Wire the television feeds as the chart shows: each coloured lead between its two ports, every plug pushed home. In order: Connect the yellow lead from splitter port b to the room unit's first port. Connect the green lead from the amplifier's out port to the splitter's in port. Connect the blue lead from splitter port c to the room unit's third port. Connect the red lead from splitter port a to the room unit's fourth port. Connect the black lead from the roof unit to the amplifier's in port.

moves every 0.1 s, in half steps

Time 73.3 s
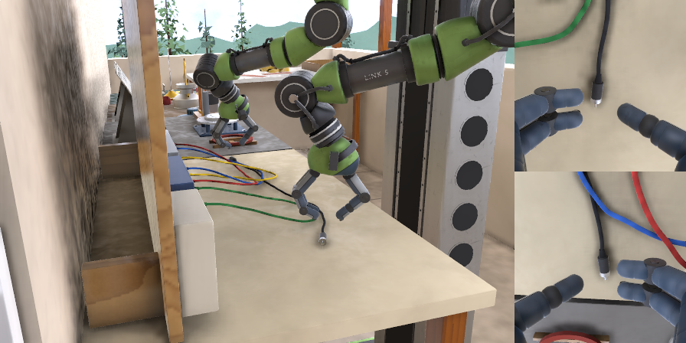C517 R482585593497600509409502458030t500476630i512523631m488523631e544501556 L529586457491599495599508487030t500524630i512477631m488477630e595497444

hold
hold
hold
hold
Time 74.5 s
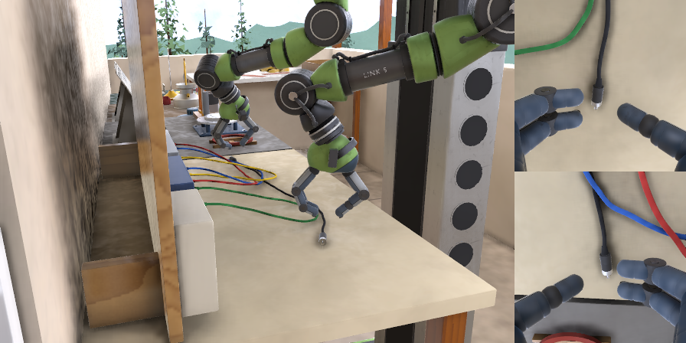C517 R482585595497600508409501458030t500476630i512523631m488523631e544501555 L530585459491599494599508487030t500524630i512477631m488477630e594497443

hold
R497510497500498500500t500501500i500499500m500499500 L497512497500500497500t500499500
R496522498500496500500t500506497i500496498m500496498 L493524496499502493500t500495498i500504499m500503499
R493540498500494500500t500504500i500496500m500496500 L492542494496502487500t500497500i500503500m500503500
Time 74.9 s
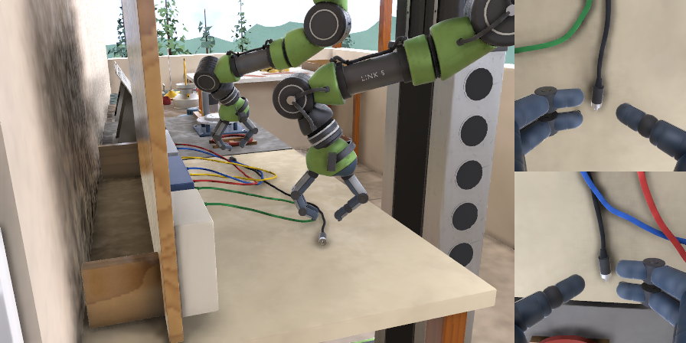C517 R481587595497600508410501457025t500479629i512521630m488521630e543501555 L529587459493600494599506486027t500522629i512478630m488478630e593497444

R493550498500492500500t500506497i500496498m500496498 L492552494495504486500t500495498i500504499m500503499
R493550498t500510495i500492497m500492497 L493552496496502487500t500490495i500508497m500508497
R497544497t500499501i500499501m500500501 L497544497497502491500t500498500i500501500m500501500
R499532499 L499532499t500494498i500505499m500505499
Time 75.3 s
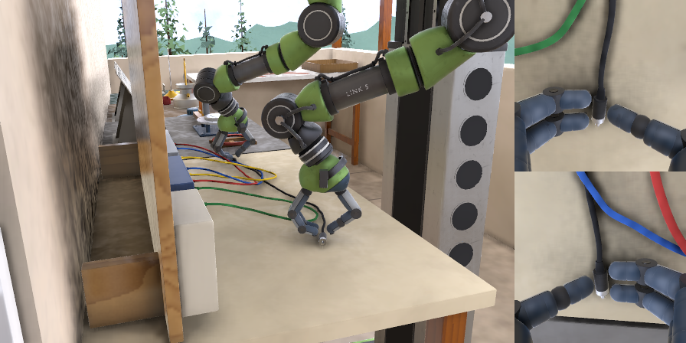C517 R480595595497600508411501454015t500484627i512516629m488516629e540501557 L528595458499600492599499485015t500516627i512483629m488483629e586499446

R501520499t500499503i500499502m500499502 L501522499t500500503i500502502m500501502
R503512500t500503502i500496501m500496501 Lt500498502i500503501m500503501
Rt500505500i500495500m500495500 L503508500t500498503i500503502m500503502
Rt500505500i500495500m500495500 Lt500497502i500504501m500504501
